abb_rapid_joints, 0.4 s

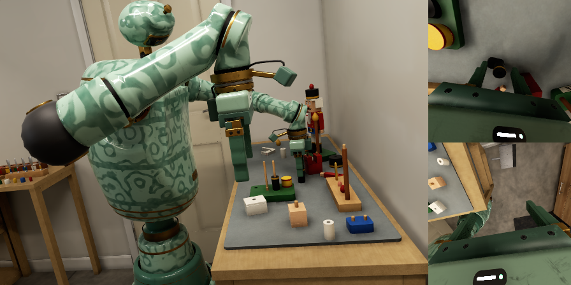R joints 60 84 -32 116 152 -143 87, 366 -435 1091, 0 0 -100, 0 -100 0, 110. L joints 74 35 -85 92 101 -100 -100, 494 169 847, 0 0 -100, 15 99 0, 52. Torso joints 328. Base. Camera 425 -958 1255, -19 95 -23, 97 16 -15
T_ROB_R: MoveAbsJ [60.0,83.6,-32.1,115.9,151.8,-142.9,87.3], vmax, fine, tool0;
T_ROB_R: g_MoveTo 110.0;
T_ROB_L: MoveAbsJ [74.0,34.5,-84.5,91.9,101.1,-99.8,-100.3], vmax, fine, tool0;
T_ROB_L: g_MoveTo 51.6;
Set_torso [327.9];
Set_base [0.0,0.0,0.0];

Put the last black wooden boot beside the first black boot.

T_ROB_L: MoveAbsJ [73.7,34.5,-84.6,91.8,100.8,-99.5,-100.5], vmax, fine, tool0;
T_ROB_L: g_MoveTo 11.6;
Set_base [0.0,0.1,0.0];
